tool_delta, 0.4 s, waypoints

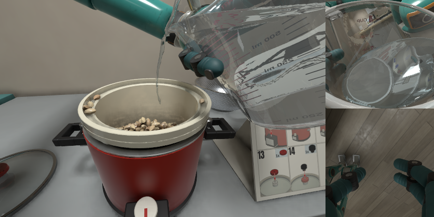R 501 -38 -134, 3 100 -4, 75 -4 -66, 40, tips 0 -29 146, 12 28 147, -12 28 146. L 96 -8 138, 24 4 -97, -83 53 -18, 102, tips 0 61 146, 12 -58 147, -12 -58 147. Base. Head 46 29. Camera 273, 0 48 88, 100 0 0

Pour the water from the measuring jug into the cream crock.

R500500500500500500501t500500500i500500500m500500500 L507498499505507511485t500466500i500529500m500529499 B500500500
